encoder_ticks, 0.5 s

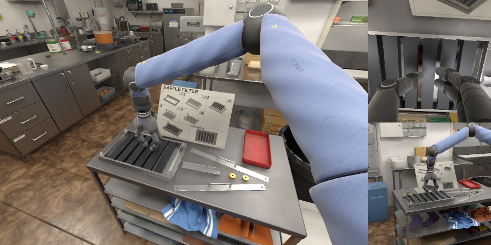R joints 110 10 -117 95 -65 18 -68, 765 67 66, 0 0 -100, -47 -88 0, 24, tips 0 -24 176, 15 23 178, -15 22 178. Torso joints 652. Head -9 35. Camera 145 -16 634, 80 -12 -58, -15 -99 0
3303,2164,711,3131,1311,2248,1276,24,0,-24,176,15,23,178,-15,22,178,652,1948,2450

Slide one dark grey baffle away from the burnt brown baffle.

3291,2161,714,3146,1315,2231,1293,24,0,-24,176,15,23,178,-15,23,178,652,1948,2450
